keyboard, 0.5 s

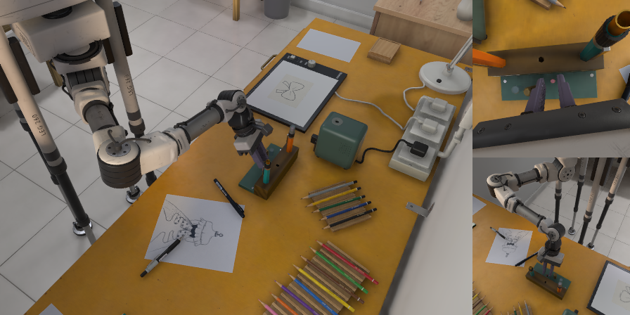R 91 920 800, 43 89 -19, -41 0 -91, 22. Base. Camera 1825, 1 75 66, 100 -1 0

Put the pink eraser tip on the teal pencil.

> a1 f15 s1
